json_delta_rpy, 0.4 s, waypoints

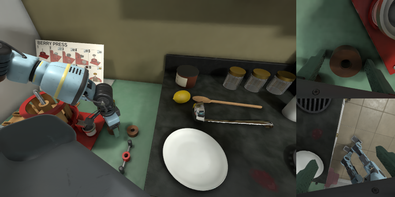R 349 -276 1226, 0 0 -100, -64 -76 -1, 110. L 391 396 817, 0 0 -100, 38 93 0, 74. Base. Head 33 43. Camera 156 45 1372, 61 40 -68, 54 -84 0

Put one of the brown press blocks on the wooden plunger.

{"right": {"position": {"x": -0.3, "y": -0.1, "z": 0.1}}, "left": {"position": {"x": 0.3, "y": 0.0, "z": 0.0}, "rotation": {"roll": -0.3, "pitch": 0.3, "yaw": 0.0}, "grip": 0.31}, "base": {"forward": -0.1, "left": 0.1, "turn_left": 0.0}}
